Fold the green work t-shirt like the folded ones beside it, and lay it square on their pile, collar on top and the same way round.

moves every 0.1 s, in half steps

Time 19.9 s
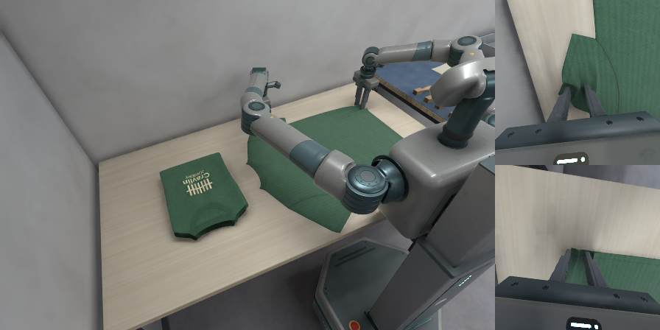C547 R626726554500600501536501407034e699641513 L499726532500600501537501407034e493652447

hold
R501506496500500500497 L501506496499500499497
hold
R501504499500500500497 L501506496500500500497
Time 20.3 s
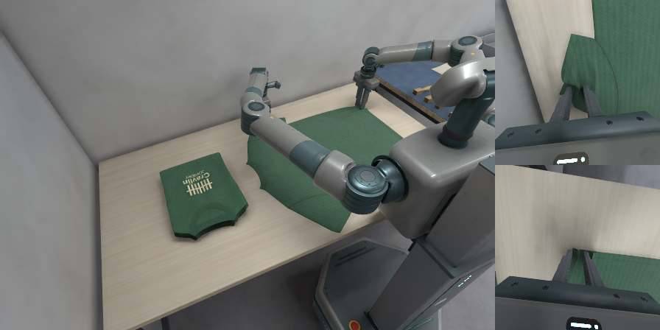C547 R626726554500600501536501407027e700641513 L499726532500600500537500407028e493652447

hold
R500504500500500500497 L500506497500500500497
hold
R501504499500500500497 L500506497500500500497
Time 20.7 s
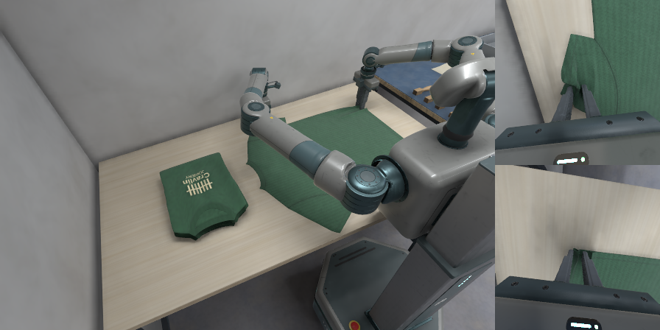C547 R626726554500600500536500407022e699641513 L499726532500600500537500407023e493652446

hold
R501504499500500500497 L500506497499500501497
hold
R500504500500500500497 L500506497500500500497
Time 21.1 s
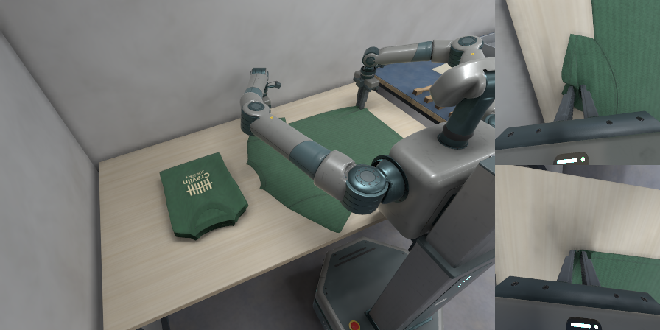C547 R626726554500600500536500407017e699641513 L499726532500600500537500407018e493652447

hold
R499504499500500500497 L500506497500500500497
hold
R500504497501500501497 L500506497500500500497
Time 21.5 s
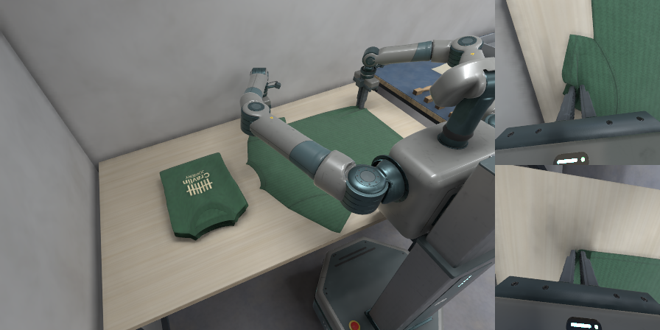C547 R626726554500600500536500407011e699641513 L499726532500600500537500407013e493652447

R500504497501500501494 L500506497500500500494
L500506494500500500495
R501506496 L501504493
R503504494
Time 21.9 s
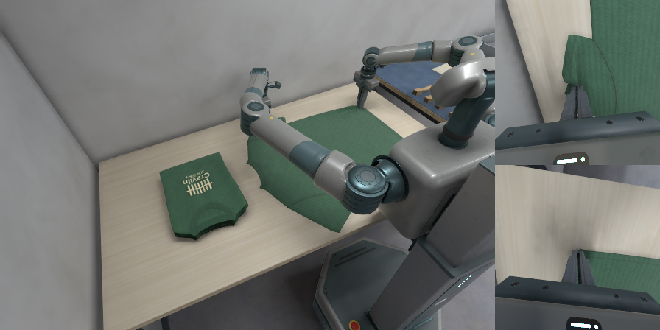C547 R626726554500600501536501407005e700641513 L499726532500600501537501407004e493652446

L501506493
R503504494499500499490
L501504493
R503504497
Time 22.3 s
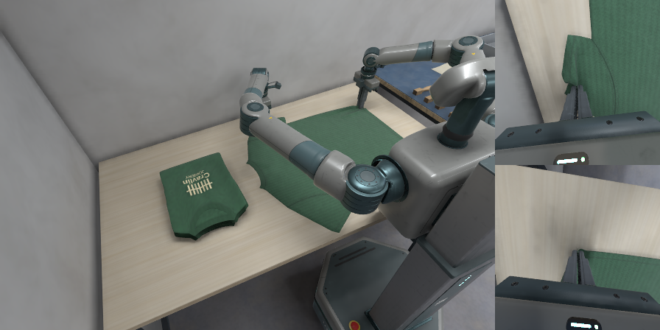C547 R626726553500600501536501407004e700641513 L499726531500600501537501407004e492652446

R503504497500500500500
hold
hold
hold
